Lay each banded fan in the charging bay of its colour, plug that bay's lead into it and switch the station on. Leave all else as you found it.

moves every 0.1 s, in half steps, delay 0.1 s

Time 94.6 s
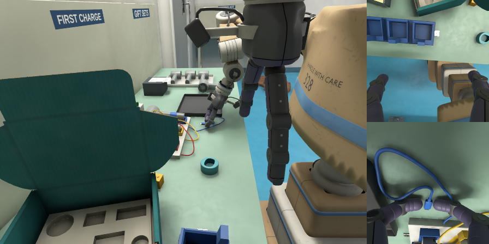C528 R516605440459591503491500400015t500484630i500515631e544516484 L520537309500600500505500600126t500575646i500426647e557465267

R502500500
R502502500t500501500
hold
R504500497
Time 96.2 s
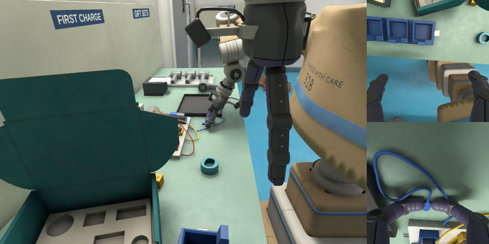C528 R517605440459591503491500400008t500487629i500512630e544516484 L520537309500600500505500600126t500575646i500426647e557465267

Rt500519487i500472478
hold
hold
R502492500495504497500i500471478
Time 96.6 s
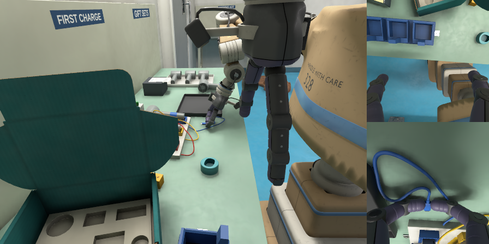C528 R517605440459591503491500400007t500488629i500511630e544516484 L520537309500600500505500600126t500575646i500426647e557465267

R502484500491508493500
R496470501486514488500t500518488i500472479
R492456501479520483500t500515490i500476483
R484446502473526480500t500512493i500481488
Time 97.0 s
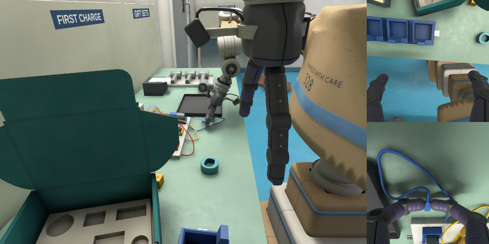C528 R516602440465594499483493402006t500488630i500511631e547514487 L520537309500600500505500600126t500575646i500426647e557465267

R476442503466530476500t500509494i500484490
R466444503464532475500
R460448504464532475500
R454454504466532472500
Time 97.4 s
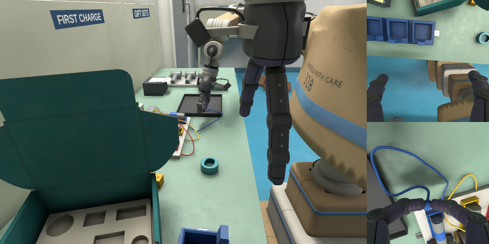C528 R510589441481596480456473414006t500488630i500511631e557510494 L520537309500600500505500600126t500575646i500426647e557465267

R450458505466530474500t500511493i500483489
R446462506464532475500t500510494i500484490
R447470508466532474500t500511493i500483489
R443474508464532475500t500513492i500480487
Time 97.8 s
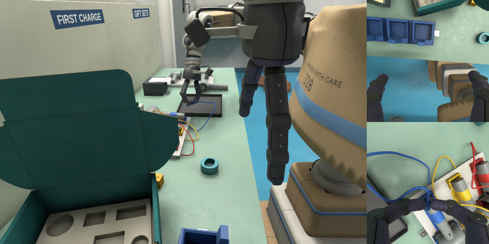C528 R499582442493591459433465435006t500488630i500511631e554511492 L520537309500600500505500600126t500575646i500426647e557465267

R440478506464532475500t500514490i500478484
R440484506466532474500t500517488i500475481
R445490508466532474500t500518486i500472478
R447494508466534474500t500520485i500470475e446518443
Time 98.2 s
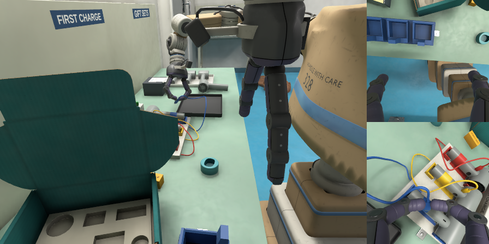C528 R486578443498579438414467461006t500488630i500511631e544513484 L520537309500600500505500600126t500575646i500426647e557465267

R449498507466534474500e447524437
R454500506466534476500
R458504506466534476500
R468508504466532476500
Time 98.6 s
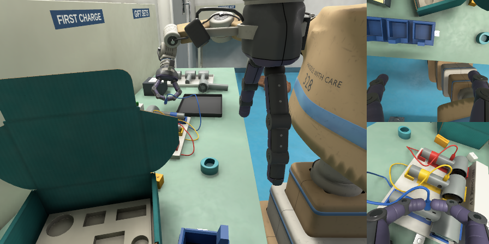C528 R476579444494562422403478490006t500489630i500511631e535520473 L520537309500600500505500600126t500575646i500426647e557465267

R478512501467528478500
R488514502471526480500
R494512501477522483500
R498508500484518488500t500519486i500471477
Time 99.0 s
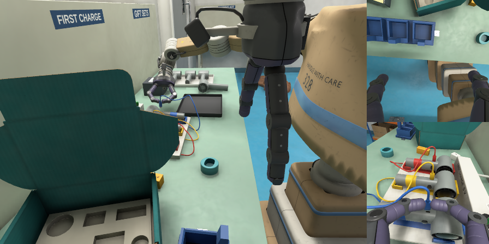C528 R472581444487546412401494511006t500489630i500511631e533531469 L520537309500600500505500600126t500575646i500426647e557465267

R502506498489512493500t500516489i500475482
R504502497494506497500t500512492i500480487
Rt500510494i500483490
hold
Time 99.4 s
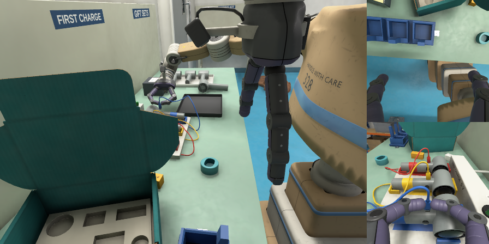C528 R471583444484542411401498517006t500488630i500511631e534534469 L520537309500600500505500600126t500575646i500426647e557465267

hold
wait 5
R505498495500498502500
R505502493503496504500
R505504495
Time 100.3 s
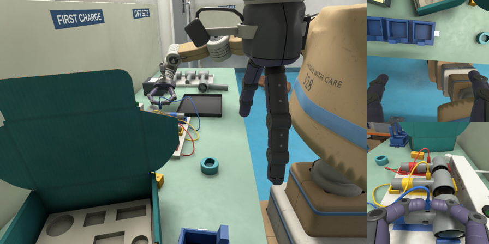C528 R471583444485542410401497516006t500488630i500511631e534534469 L520537309500600500505500600126t500575646i500426647e557465267

R504504497
R504502497500500502500
R504502497
Rt500513492i500481487
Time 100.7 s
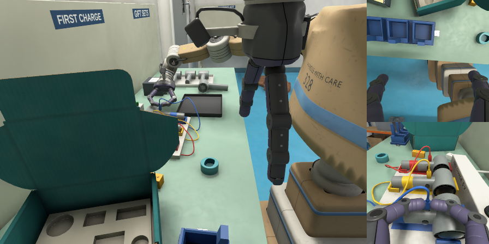C528 R471584444485542411401496515006t500488631i500511631e534535469 L520537309500600500505500600126t500575646i500426647e557465267

Rt500514490i500478484
R502500498t500516489i500475482
Rt500518487i500473479
R500498498t500520485i500471476
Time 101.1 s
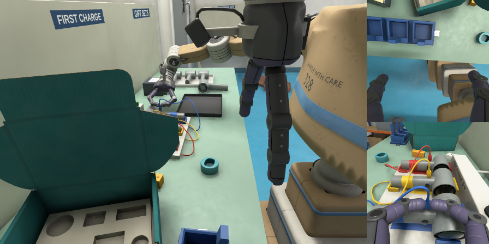C528 R471584444485542411401496515006t500488630i500511631e534536468 L520537309500600500505500600126t500575646i500426647e557465267

Rt500521484i500470475
hold
hold
R504500499500500502500
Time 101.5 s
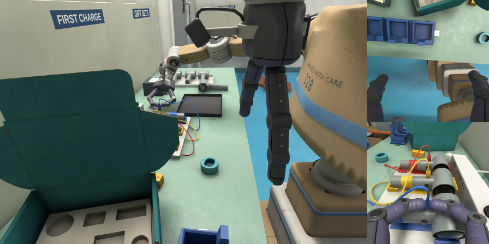C528 R471584444485542411401496515006t500488631i500511631e534536468 L520537309500600500505500600126t500575646i500426647e557465267

R506502499501500504500e505502507
R508504497501500506500
R508506497501500506500
R508508499501500506500
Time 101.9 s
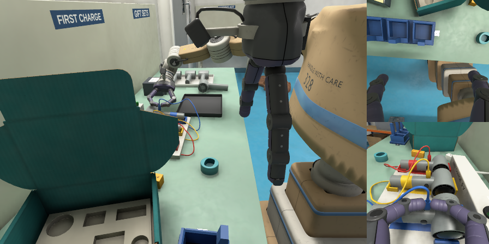C528 R471585444484542411401493514006t500488631i500511631e534535470 L520537309500600500505500600126t500575646i500426647e557465267

R506512499501502504500
R506514497502502502500
R506516497502500502500
R506512499
